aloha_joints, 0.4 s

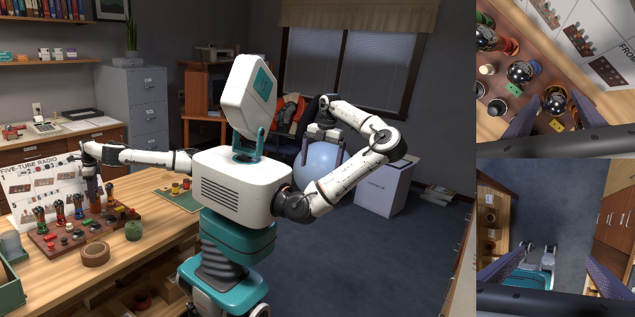R joints 148 36 -108 103 -42 98 -117, 340 -150 406, 0 0 -100, 0 -100 0, 128. L joints 81 140 -100 63 -77 79 -117, -140 749 109, 0 0 -100, 60 80 0, 69. Torso joints 384. Base. Camera -739 -625 884, 72 59 -37, 65 -76 5
[1.420, 2.449, -1.747, 1.092, -1.340, 1.383, -2.038, 0.54, 2.583, 0.624, -1.890, 1.797, -0.729, 1.713, -2.042, 1.00, 0.384, 0.000, 0.000, 0.000]

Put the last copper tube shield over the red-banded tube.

[1.250, 2.485, -1.564, 1.142, -1.261, 1.504, -2.001, 0.54, 2.582, 0.624, -1.890, 1.797, -0.729, 1.713, -2.043, 1.00, 0.384, 0.000, 0.000, 0.000]
